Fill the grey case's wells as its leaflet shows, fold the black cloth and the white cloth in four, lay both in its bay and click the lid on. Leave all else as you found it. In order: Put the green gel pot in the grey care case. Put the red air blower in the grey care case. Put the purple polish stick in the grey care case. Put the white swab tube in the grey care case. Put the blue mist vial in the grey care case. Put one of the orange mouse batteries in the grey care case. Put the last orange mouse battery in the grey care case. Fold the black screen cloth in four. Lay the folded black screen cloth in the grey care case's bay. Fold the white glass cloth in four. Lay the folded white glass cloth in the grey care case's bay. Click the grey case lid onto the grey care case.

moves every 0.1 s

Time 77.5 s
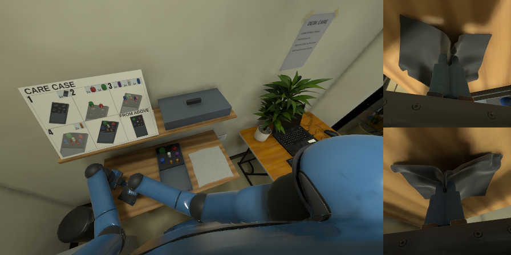C550 R418709312465592517478510403003e513646274 L402710316527596503522490597004e431651249

R520453507511496497500 L520452505511496497500
R527458512512494497500 L527457509512494497500
R534467518512491497500 L533466513512492497500
R539475523511490497500 L538474516511490497500
R543484526510489497500 L542483518509488497500
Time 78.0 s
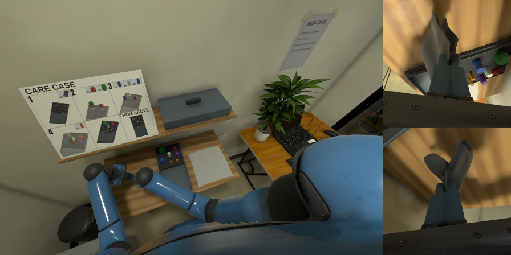C550 R435690321466589531494531405003e526652270 L419691322529592527506470595004e439654239

R544491527508488498500 L544490519508488497500
R544496527507488498500 L544495519508488498500
R543499527507488499500 L544498519507487499500
R542500528507488499500 L544499521507488499500
R542500529506489499500 L543499522507489499500
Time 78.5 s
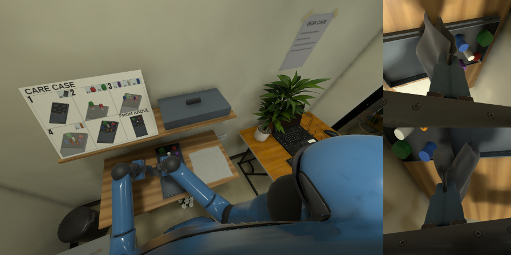C550 R459689336460585534517543411003e541655266 L443689334522587545484458589004e445655231

R541502530506491500500 L542501524507490500500
R539504530506493500500 L540503525506492500500
R532504525504495500500 L533502523505495500500
R524505518503497500500 L524504516503497500500
R515512503503499500500 L515511501502498500500
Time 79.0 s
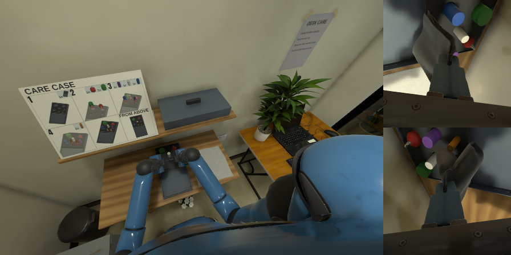C550 R477691349455582536525550417003e547655262 L461691344516582554475450583004e446655233

R508520487503501500500 L508520487502499500500
R506527477503501500500 L506527477503500500500
R508531473503500500500 L507531472503500501500
R509532472 L508532471503500501500
R509532473502500501500 L509532472
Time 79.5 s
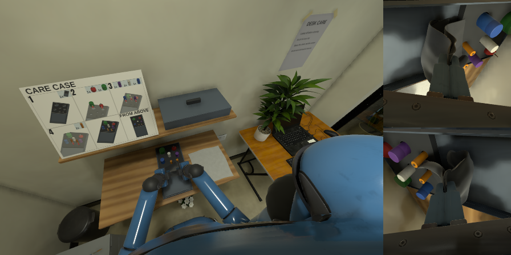C550 R481707336455580540525554419003e556654252 L465708331515580558476446581004e445655220

R509531472503500501500 L509530472502500501500
R510527472503500501500 L509526472503500501500
R508520475502500501500 L507520475503500500500
R506513481502500500500 L505514481502500500500
R503507490501500500500 L503507490
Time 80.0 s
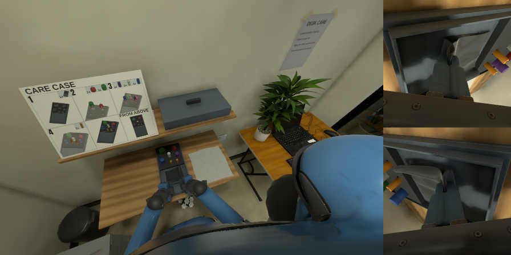C550 R485719323454578543524558422003e566652243 L469719319515578561476443579004e441653209

hold
hold
hold
hold
L500499499
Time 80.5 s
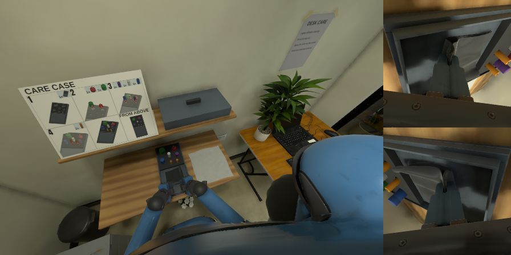C550 R485719323454578543524557422003e566652243 L469719318515578561476443579004e441653208

hold
hold
hold
R501500500500500500511 L500500499500500500510
hold
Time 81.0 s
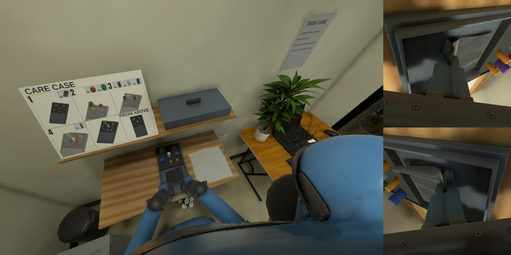C550 R485719323454578543524557422003e566652242 L469719318515578561476443579004e441653207

hold
hold
hold
hold
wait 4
R501498499 L500497499500500500516
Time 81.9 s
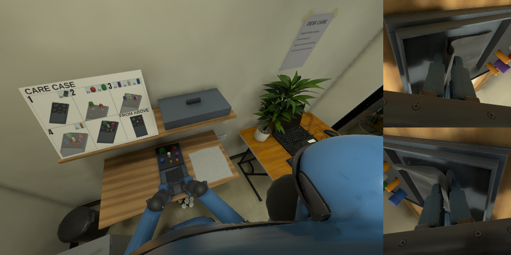C550 R485719323454578543524557422014e566652243 L469719318515578561476443579014e441653207

R506487495 L500484493
R515477493499500499516 L503474490497500499500
R527480502496501496500 L518481504491500498500
R537490515494501494500 L533495523487500496500
R542499525492502493500 L540502534484500495500
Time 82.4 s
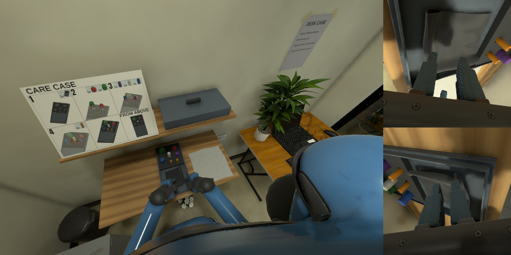C550 R497711325459582539526552419014e565650237 L477712321517584552474453584030e442654216

R543503529491502492500 L541504537483500495500
R542505529491502491500 L540504536483500495500
R542504528492502491500 L540504534484500495500
R543503527492502491500 L540502533484501495500
R544503527492502491500 L538501531484501496500
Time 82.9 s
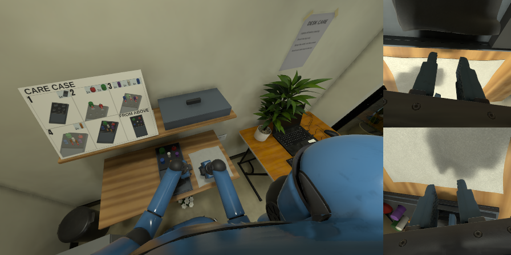C550 R520713338473593526530534411030e552654245 L500714339526594523472484595030e456651251

R544503528491502491500 L532501527487500496500
R543503528491502491500 L524501521491500497500
R543503528492502491500 L512501511495500498500
R543503527492502490500
R542501526491502490500 L499499499
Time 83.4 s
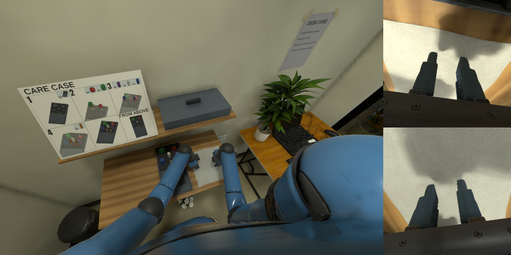C550 R544715353489599511530514406030e548655266 L510715348530595509471500596030e463642270

R541500525492502491500
R534501522493502493500 L500500499
R525501516495501495500
R514500509
R504500502499500498500
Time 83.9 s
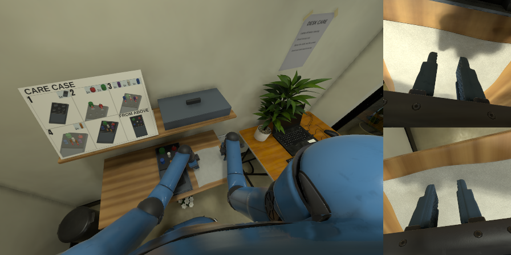C550 R560715363499600500529500404030e551652283 L510715348530595509471500596030e463642270

R500499499
hold
R500501500 L500501500
R502511500 L500510499
R503520499500501500500 L499518498500501501500
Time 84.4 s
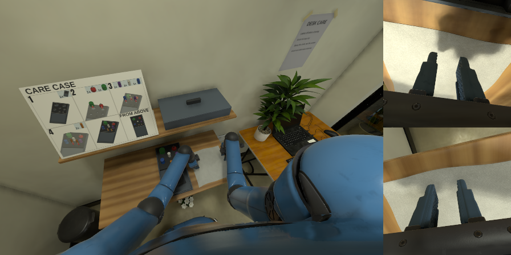C550 R561717363501600500529500404030e551652284 L510717348530595509471500596030e464642271

R503521499 L499520499
R502517500 L500517499
R500511500 L500511499
R499506499 L500506499
hold
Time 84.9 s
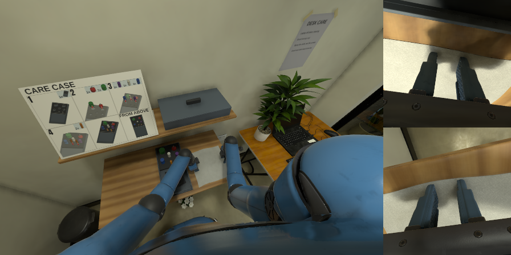C550 R561725363501600500528500404030e552652285 L510724348529595509472500596030e465640273

R500502500 L500502500
R500502500500500500490 L500502500499500500490
R500502500500500501490 L500502500499500500490
R500502500500500501490 L500502500500500500490
R500502500500500500490
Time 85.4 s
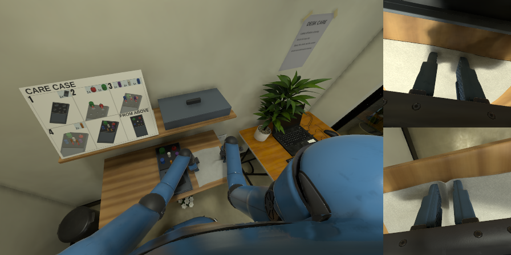C550 R561725363500600500528500404021e552652285 L510724348529595509472500596030e465640274

R500502500500500500490
R500502500500500500490 L499502500500500500490
R500502500500500500492 L499502500500500500490
R500502500500500500495 L500502499499500500495
L500502499499500500495
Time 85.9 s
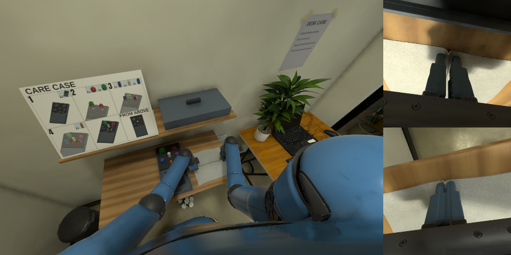C550 R562725363500600501528501404003e552652285 L510724348530595509472500596010e465640274

L499502500500500500495
hold
hold
hold
hold
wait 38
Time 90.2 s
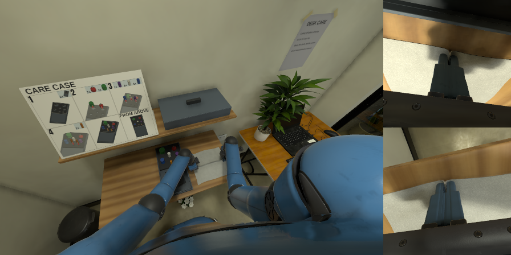C550 R562725363500600501528501404003e552652285 L510724348530595509472500596003e465640274

R500485500503500501500 L500487500503500504500
R500468499506501502500 L501471500507501508500
R501457498509503503500 L501460503510503510500
R503453495510506503500 L500455507511505511500
R505455492510512502500 L501456515512510511500
